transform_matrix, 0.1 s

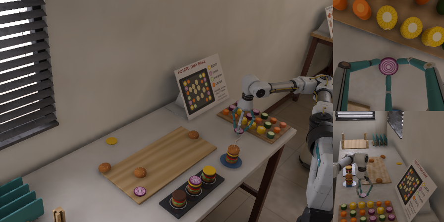R 373 -489 39, 0 -1 -100, -79 61 0, 49, tips 0 -31 199, 27 15 199, -27 15 199. Base. Camera 436 1120 1113, 18 -82 -54, -96 -27 9
matrix: -0.607 -0.794 0.000 0.373 -0.794 0.607 -0.005 -0.489 0.004 -0.003 -1.000 0.039; gripper: 0.049; thumb: 0.000 -0.031 0.199; index: 0.027 0.015 0.199; middle: -0.027 0.015 0.199
base: 0.000 0.000 0.000

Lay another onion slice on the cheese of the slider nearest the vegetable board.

matrix: -0.607 -0.794 0.000 0.399 -0.794 0.607 -0.005 -0.462 0.004 -0.003 -1.000 0.049; gripper: 0.034; thumb: 0.000 -0.028 0.199; index: 0.023 0.014 0.198; middle: -0.023 0.014 0.198
